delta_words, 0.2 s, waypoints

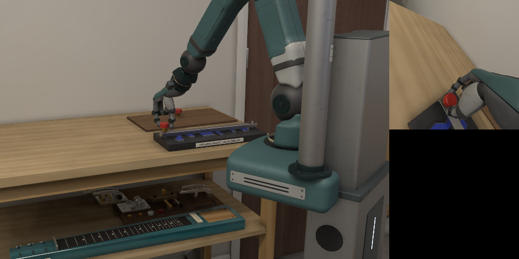R -93 383 1486, 0 100 0, -70 0 71, 14, tips 7 25 125, 23 63 125, 6 44 69. Base. Camera 454, 0 26 97, 100 -1 0

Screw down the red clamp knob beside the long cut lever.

R right 0 tipaway 0 close 13t512508498i494493498m500500499 B500500500
